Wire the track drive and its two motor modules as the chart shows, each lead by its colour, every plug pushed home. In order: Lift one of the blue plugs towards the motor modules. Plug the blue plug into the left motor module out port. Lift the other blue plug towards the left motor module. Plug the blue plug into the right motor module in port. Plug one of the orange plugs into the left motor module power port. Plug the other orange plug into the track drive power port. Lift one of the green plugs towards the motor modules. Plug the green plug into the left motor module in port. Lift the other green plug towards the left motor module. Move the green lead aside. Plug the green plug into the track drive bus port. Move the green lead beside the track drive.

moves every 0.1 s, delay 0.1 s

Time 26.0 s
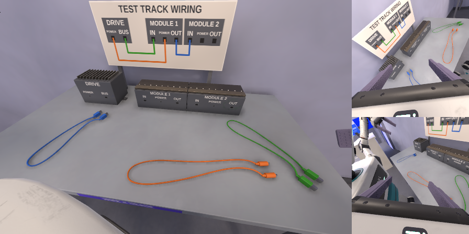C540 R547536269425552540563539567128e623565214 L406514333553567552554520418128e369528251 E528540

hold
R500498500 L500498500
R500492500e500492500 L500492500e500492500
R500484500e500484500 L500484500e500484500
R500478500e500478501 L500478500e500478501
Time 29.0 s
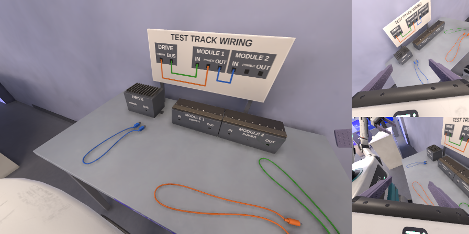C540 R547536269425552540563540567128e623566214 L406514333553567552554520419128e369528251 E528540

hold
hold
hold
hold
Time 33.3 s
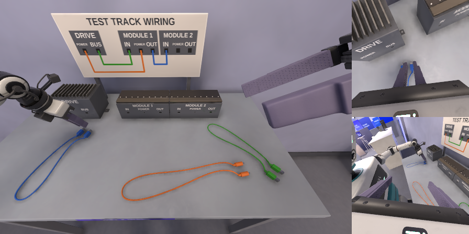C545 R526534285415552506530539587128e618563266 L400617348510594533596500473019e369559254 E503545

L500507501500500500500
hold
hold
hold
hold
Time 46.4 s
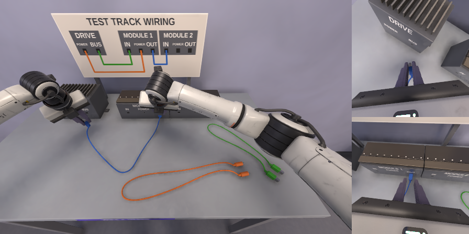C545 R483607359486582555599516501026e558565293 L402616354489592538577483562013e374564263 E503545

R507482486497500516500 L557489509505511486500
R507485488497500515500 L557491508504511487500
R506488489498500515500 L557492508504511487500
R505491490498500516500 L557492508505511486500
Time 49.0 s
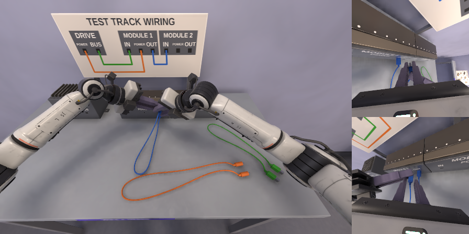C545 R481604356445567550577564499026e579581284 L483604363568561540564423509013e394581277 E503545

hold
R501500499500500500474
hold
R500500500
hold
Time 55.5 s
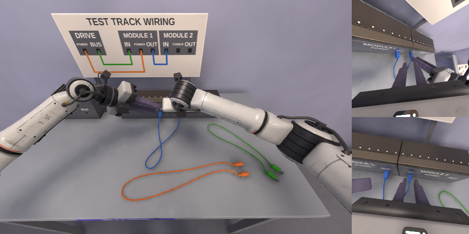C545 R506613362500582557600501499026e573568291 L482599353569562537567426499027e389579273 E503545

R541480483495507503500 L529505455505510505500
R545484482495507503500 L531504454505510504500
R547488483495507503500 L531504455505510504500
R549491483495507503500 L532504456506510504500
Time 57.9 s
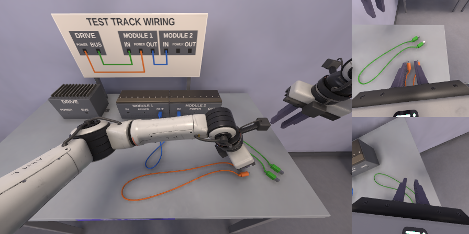C545 R595598332500595531586516452026e630558249 L561619306552585510520499402027e451574297 E503545

L499502502
hold
hold
hold
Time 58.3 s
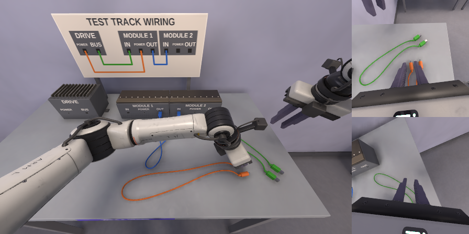C545 R595598332500595531586516452026e630558250 L561621308552585510519500402027e451574297 E503545

L500507500
L499514500
L499516500
L500514500
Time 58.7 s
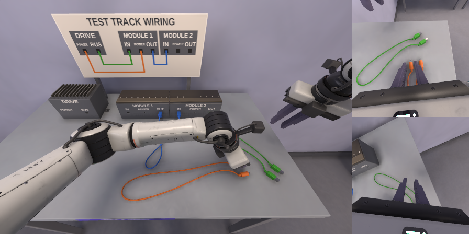C545 R595598332500595531586516452026e630558250 L560625308552585510519500402027e451575296 E503545

L500510500
L500507500
hold
hold
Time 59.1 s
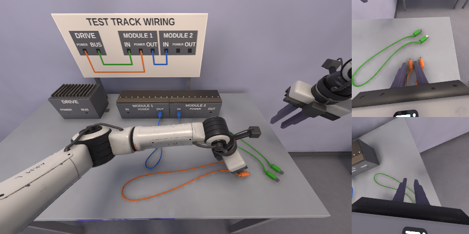C545 R595598333500595531586516452026e630558250 L560629308552585510519500402027e450578295 E503545

L500500500500499500473
hold
hold
hold
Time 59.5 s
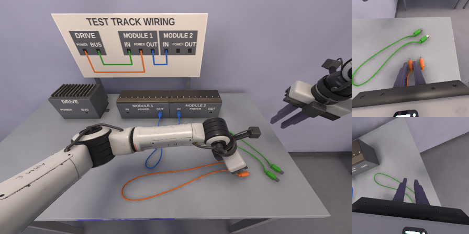C545 R595598333500595531586516452026e630558250 L560629308552585511520500402014e450578295 E503545

hold
hold
L500489500
L498479501500499500500
L486478505500493500500
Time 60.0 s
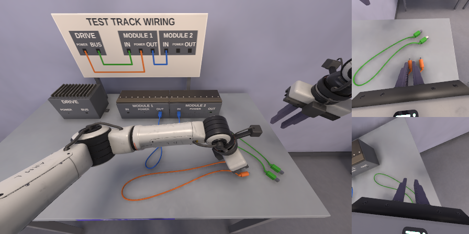C545 R595598332500595531586516452026e630558250 L560625308552585511520500402013e450577296 E503545

L472483510500486500500
L460487514500482500500
L452492516500480500500
L449496517499481500500
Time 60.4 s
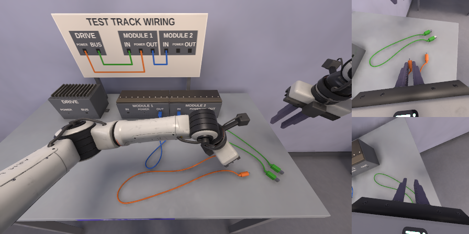C545 R595598333500595531586516452026e630558250 L547618313549584522541500409013e442575298 E503545

L449497518499483500500
L449499519500483501500
L449501518500483501500
L449501519500483501500
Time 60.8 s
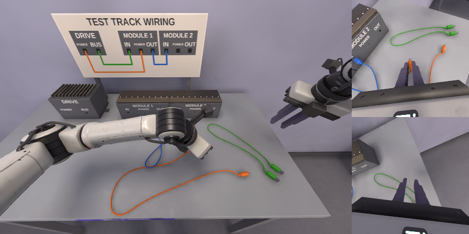C545 R595598333500595531586516452026e630558249 L524617321542584534564500423013e424576295 E503545

L449501520500483501500
L449501522500483501500
L450502522500483500500e470494488
L450502524500482500500
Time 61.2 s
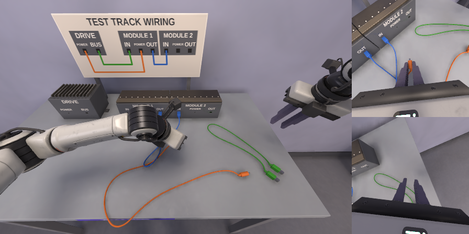C545 R595598333500595531586516452026e630558249 L501618330531584544581500442013e409576290 E503545

L451501526500481501500
L452501527500480501500
L453502529500479500500
L456502533500479500500
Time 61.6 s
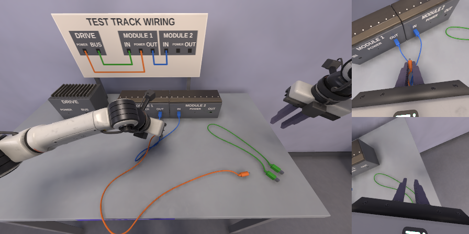C545 R595598332500595531586516452026e630558250 L480618342517585551595500468013e398573285 E503545

L460501535500480501500
L468501534500483501500
L478501531501487500500
L487502523501492500500
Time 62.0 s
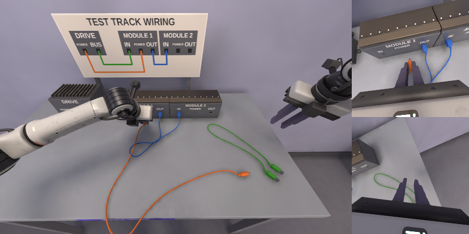C545 R595598332500595531586516452026e630558250 L464619357502585553600500496013e397572285 E503545

L494501515
L498500508
L500500502500500500500
L500500500
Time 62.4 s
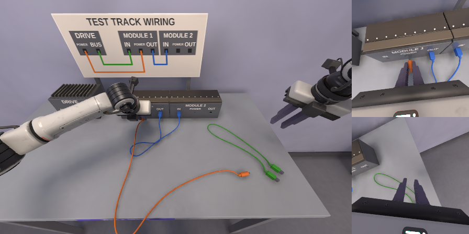C545 R595598333500595531586516452026e630558250 L461620362500585553600500500013e399572286 E503545

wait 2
L500500502
L500499505
L500499507
L500500507
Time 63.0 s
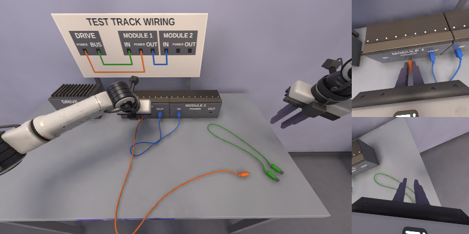C545 R595598333500595531586516452026e630558250 L461619364500585553600500501013e399572286 E503545

L500500506
L500500505
L500500508
L500500510
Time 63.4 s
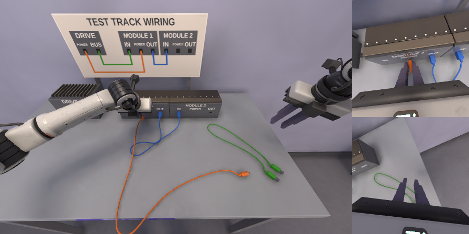C545 R595598333500595531586516452026e630558250 L461619366500585553600500500013e401572288 E503545

L499500512
L499500514
hold
L499500508
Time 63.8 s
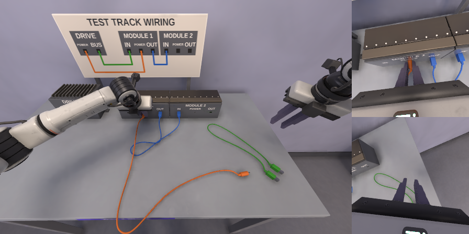C545 R595598333500595531586516452026e630558250 L461620368500586551600500500013e402571289 E503545

L499500503
L500500499
L500500498
hold
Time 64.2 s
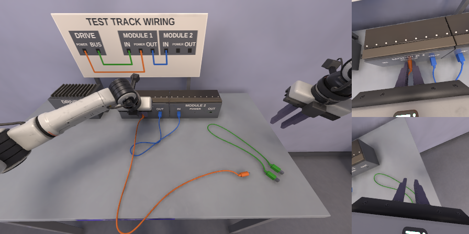C545 R595598332500595531586516452026e630558249 L461619367500585553600500501013e401572288 E503545

hold
L500500498500500500512
hold
hold
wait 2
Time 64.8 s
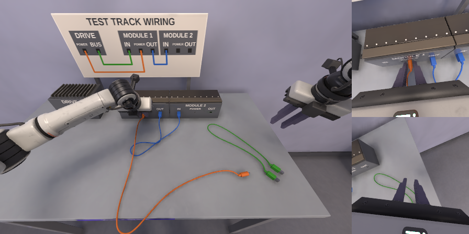C545 R595598332500595531586516452026e630558250 L461619367500585553600500500025e401572288 E503545

hold
L500500500
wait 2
L500487497
L502476492500501500500
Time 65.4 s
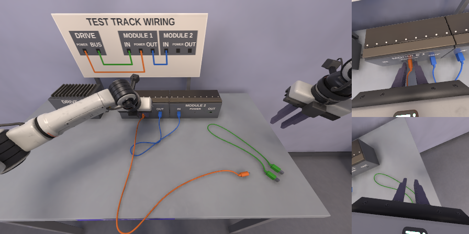C545 R595598332500595531586516452026e630558250 L461619367500585553600500501025e401572288 E503545

L511475485500507500500
L523481479500514500500e495490501
L533484475499517500500
L540486471499518500500
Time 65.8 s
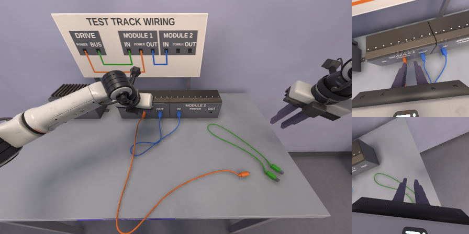C545 R595598332500595531586516452026e630558250 L468609359507584553599500486025e399568288 E503545

L543490470500517500500
L544493470500516500500
L544495470499516500500
L545496471499515500500
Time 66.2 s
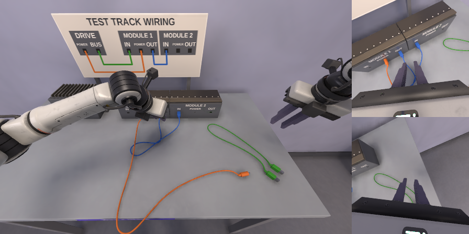C545 R595598333500595531586516452026e630558250 L487604346520585549592500462025e403567291 E503545

L545498471500515500500
L545500471500515500500
L545501471500515500500
L545502471499515500500
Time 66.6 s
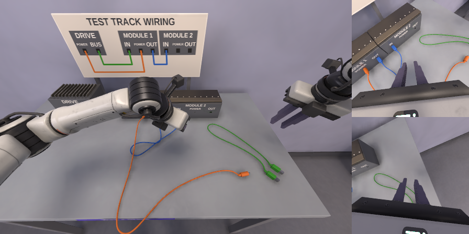C545 R595598333500595531586516452026e630558250 L507604333530585543581501441025e413568295 E503545

L545503472499516499500
L545505472500516499500
L545506472500516500500
L546507472500517500500
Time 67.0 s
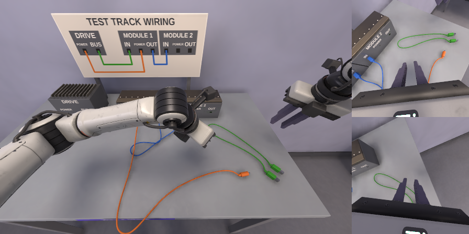C545 R595598333500595531586516452026e630558250 L527606320540585534565500424025e426570298 E503545

L545509473500518499500
L544511473500518499500
L544514473500518500500
L542517474500519500500
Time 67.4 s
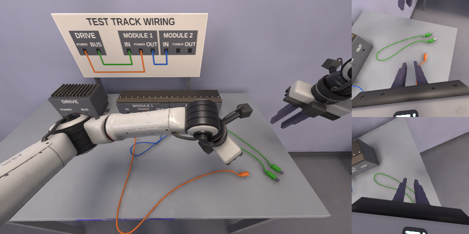C545 R595598332500595531586516452026e630558250 L547610308548585522542501409025e441571299 E503545

L535519478499516499500
L527519483499512499500
L517517489500508499500
L509512495
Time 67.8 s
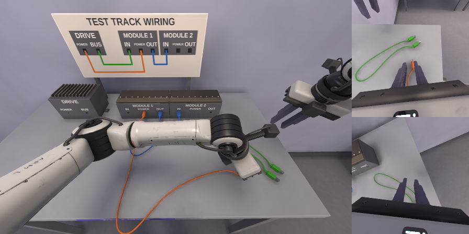C545 R595598333500595531586516452026e630558250 L561618299551585511521500402025e452573297 E503545

L503506499500501500500
hold
L500500500
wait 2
L500507500
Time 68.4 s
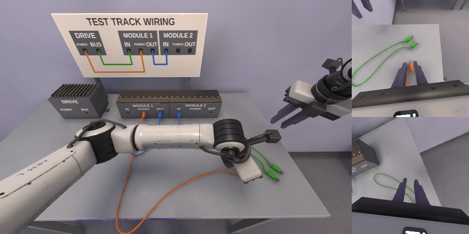C545 R595598333500595531586516452026e630558250 L563621298551585510519500402025e454575296 E503545

L500514499
L500516500
L500514500
L499510500
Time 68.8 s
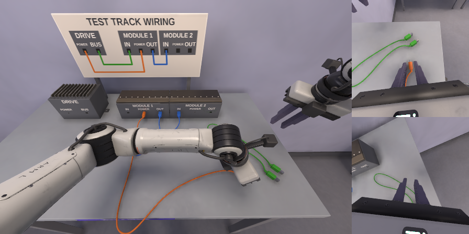C545 R595598332500595531586516452026e630558250 L563625298551585510519500402025e453577295 E503545

L500506500
L500503500
hold
hold
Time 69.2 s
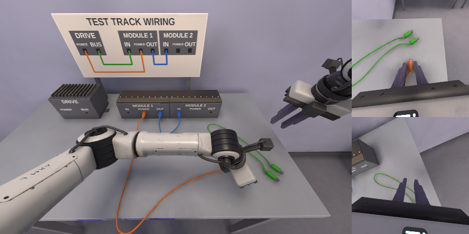C545 R595598332500595531586516452026e630558250 L563629298551585510519500402025e453578295 E503545

L500500500500500500475
hold
hold
hold
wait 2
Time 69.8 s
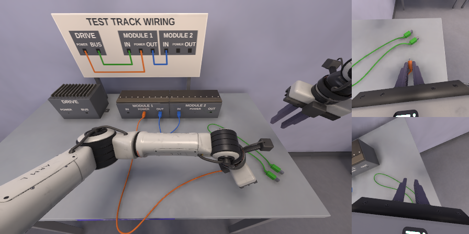C545 R595598333500595531586516452026e630558250 L563629298551585510519500402014e453578295 E503545

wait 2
R500501498499496499500 L500489500
R499503494498491499500 L498479501
R498504488497486498500 L485479507500495500500
R497505483496482497500 L470484514500490500500
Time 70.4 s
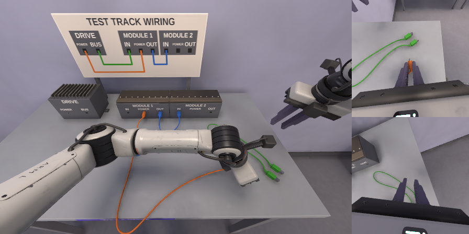C545 R595599331499596529589514457026e630558249 L562624298552585510519500402014e453576296 E503545

R496506479495479497500 L459487520500488500500
R496507475494478497500 L453489523500487500500
R496508472494478496500 L450491522500488500500
R496508471494478496500 L449493521499489501500
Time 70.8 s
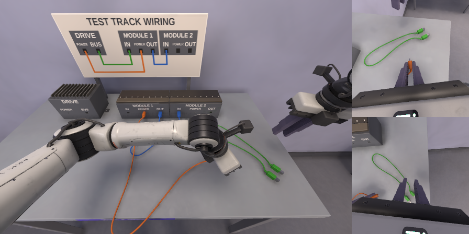C545 R593601322496598522599508485026e632557245 L546618306550585519536500407014e438575298 E503545

R496509471494478496500 L449495521499489501500
R496511472494478497500 L448496521500490501500
R495512473494477497500 L448496520500490500500
R495514474494477496500 L448497519500490500500
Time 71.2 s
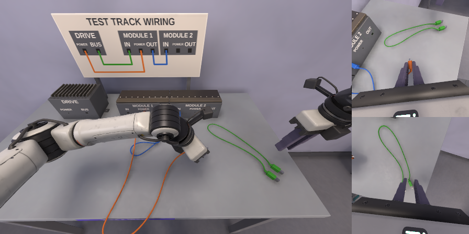C545 R591605310496599512598502519026e634555240 L523615316546585527551500414014e419573295 E503545

R496517475494478496500 L448498518500491501500
R497520477494479497500 L447499517499491501500
R498523481495481497500 L447499517499491501500
R498524485496485498500 L447499517500491500500e463487476
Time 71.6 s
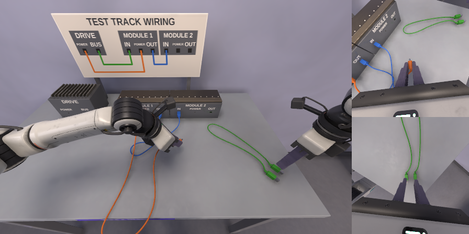C545 R589613299499600502586500551026e634556237 L500614324541585533563500422014e400571287 E503545

R498520491498491499500 L447499517500491500500e464486474
R499514496499496499500 L447499516500491500500e467487472
R500507498 L447500515500490501500e471487472
L446501515500490501500
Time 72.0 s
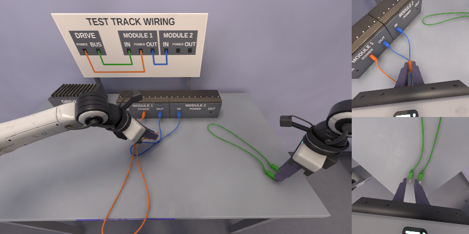C545 R589621294502600498577500564026e634557236 L476613331537585538573499431014e383565275 E503545

L446501515500490500500
L446501515500490500500
L446501514500490501500
L446501514500490501500
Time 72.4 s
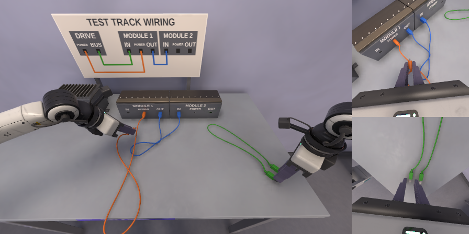C545 R589622294502600498577500564026e634558236 L452614338530585543582499443014e373560263 E503545

L446502513500490500500
L446502513501490500500
L445502513501489501500
L445502513500489501500
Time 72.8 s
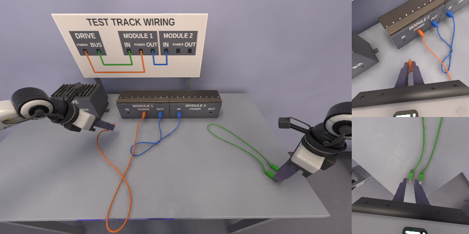C545 R589622294502600498577500564026e634557236 L428615344523585547590500456014e367554252 E503545

R500500500500499500500 L445503513500489500500
L445503513500488500500
R500500500500500500500 L445503513500488500500
L445503512500488501500
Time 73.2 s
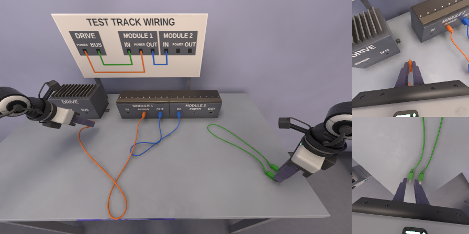C545 R589622294502600498576500565026e634557236 L404616350515585550596500473014e365551247 E503545

L445504513500487501500
L447505514500487501500
L455506515501489501500
L463505514501491501500
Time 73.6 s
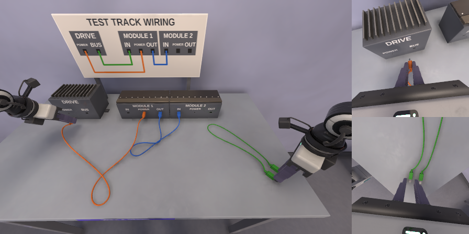C545 R589622294501600498576500564026e634557236 L380618356505585552600500491014e365552247 E503545

L476504512500494500500
L487503510500497500500e503501509
L495502506
L498499502
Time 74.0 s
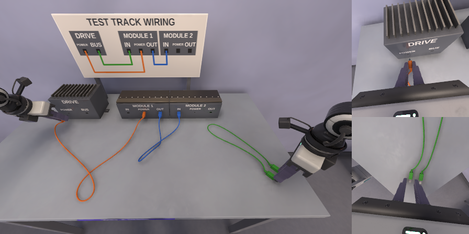C545 R589622294502600498576500564026e634557236 L368620361500585552600500500014e367554251 E503545

hold
hold
hold
L500500503
R500501500 L499500507
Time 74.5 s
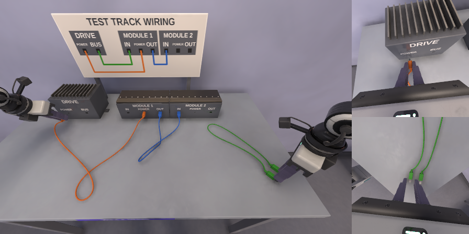C545 R589622294502600498576500564026e634557236 L368619362500585552600500501014e367553252 E503545

R500507500 L500499508
R500514500 L500499507
R500515500 L500500506
R500514500 L500500506
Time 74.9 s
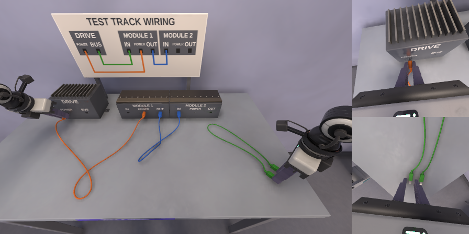C545 R589626294502600498576500565026e634558236 L367619365500585552600500501014e368554255 E503545

R500510500 L500500508
R500507500 L500500510
L499500512
L499500514
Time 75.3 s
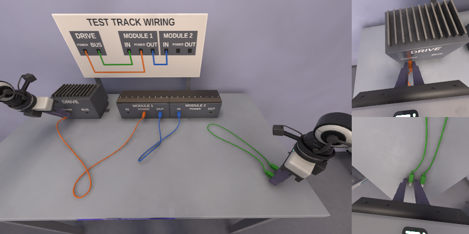C545 R589630294501600498576500565026e634560236 L368619367500586551600500500014e369556258 E503545

hold
L499500508
L499500503
L500500498
